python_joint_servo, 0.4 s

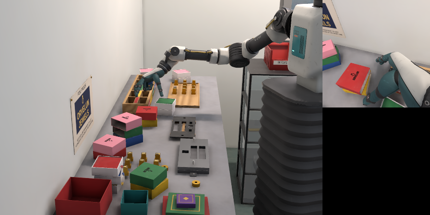R joints 16 52 74 79 -54 10, 520 -498 118, 19 56 -81, 95 -33 0, 96, tips 15 -12 123, 23 105 125, 6 106 125, -10 40 66, -21 39 59. Torso joints 387. Base. Camera 969 1364 738, -25 -91 -34, -96 26 0
arm.servo_j([0.278, 0.910, 1.298, 1.386, -0.937, 0.181])
arm.gripper.move(0.096)
arm.move_thumb(0.015, -0.012, 0.123)
arm.move_index(0.023, 0.105, 0.125)
arm.move_middle(0.006, 0.106, 0.125)
arm.move_ring(-0.010, 0.040, 0.066)
arm.move_little(-0.021, 0.039, 0.059)
torso.move(0.387)
base.move(0.000, 0.000, 0.000)

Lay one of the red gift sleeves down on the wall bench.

arm.servo_j([0.279, 0.913, 1.289, 1.398, -0.936, 0.170])
arm.move_thumb(0.015, -0.012, 0.124)
arm.move_index(0.023, 0.106, 0.125)
arm.move_middle(0.006, 0.107, 0.125)
base.move(0.017, 0.050, 0.001)
